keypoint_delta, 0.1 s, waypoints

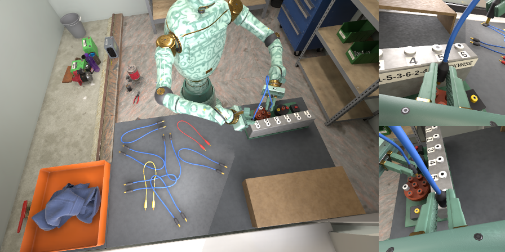R 244 827 439, 80 58 16, 19 1 -98, 14. L 370 899 548, -29 30 -91, -95 0 30, 14. Base. Camera 1028, -6 89 45, 100 7 0

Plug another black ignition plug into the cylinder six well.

R502506501503500485498499514 L496527491515501496488502505 B500500500
